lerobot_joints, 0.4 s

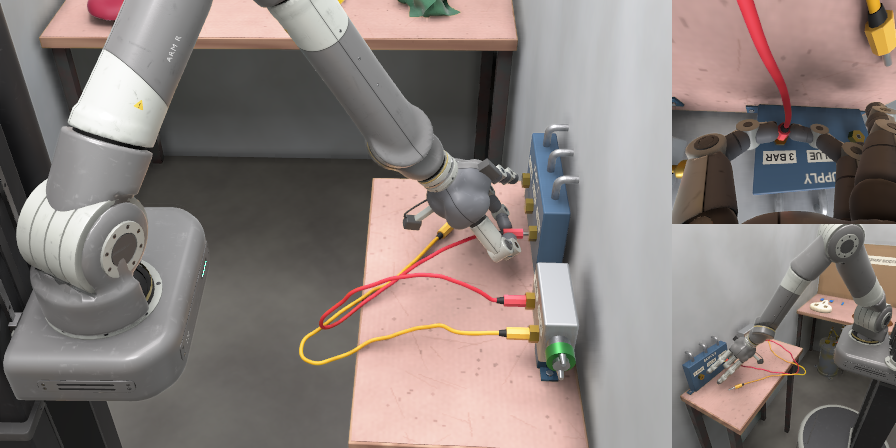R joints -61 38 -31 122 7 -13 -53, 608 283 57, 64 12 -76, -10 99 7, 10, tips 0 -18 158, 30 110 168, 0 15 159, -30 112 167. Torso joints 774. Camera 422 -754 969, -6 76 -65, 100 5 -4
{"j1.pos": -61.3, "j2.pos": 38.5, "j3.pos": -31.4, "j4.pos": 121.5, "j5.pos": 7.4, "j6.pos": -13.3, "j7.pos": -53.0, "grip.pos": 7, "thumb_x.pos": 0.0, "thumb_y.pos": -18.1, "thumb_z.pos": 157.6, "index_x.pos": 30.3, "index_y.pos": 110.4, "index_z.pos": 168.0, "middle_x.pos": 0.0, "middle_y.pos": 15.4, "middle_z.pos": 159.0, "ring_x.pos": -30.3, "ring_y.pos": 112.0, "ring_z.pos": 167.3, "t1.pos": 774.2}

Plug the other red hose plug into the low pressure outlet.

{"j1.pos": -58.3, "j2.pos": 39.4, "j3.pos": -29.6, "j4.pos": 119.0, "j5.pos": 5.5, "j6.pos": -12.3, "j7.pos": -53.2, "grip.pos": 0, "thumb_x.pos": 0.0, "thumb_y.pos": -2.0, "thumb_z.pos": 147.8, "index_x.pos": 30.3, "index_y.pos": 99.0, "index_z.pos": 175.1, "middle_x.pos": 0.0, "middle_y.pos": -8.6, "middle_z.pos": 143.6, "ring_x.pos": -30.3, "ring_y.pos": 99.6, "ring_z.pos": 173.8, "t1.pos": 774.0}
